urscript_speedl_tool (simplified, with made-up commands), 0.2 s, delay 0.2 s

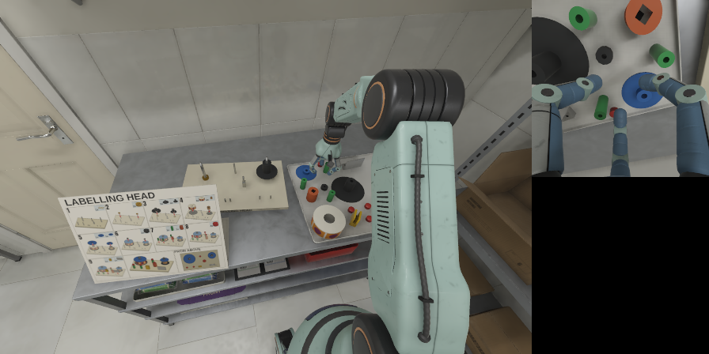R 229 617 571, -1 100 0, -79 0 62, 49, tips 0 -32 146, 28 17 147, -28 16 147. Base. Head -12 50. Camera 1564, 0 76 65, 100 0 0

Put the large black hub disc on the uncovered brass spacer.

speedl(in_tool([-0.099, -0.164, 0.029, -0.01, 0.00, 0.34]), a=5)
rq_move(167)
set_thumb([0.000, 0.000, 0.000])
set_index([0.000, 0.000, 0.000])
set_middle([0.000, 0.000, 0.000])
set_base([0.000, 0.000, 0.00])
set_head([0.00, 0.00])
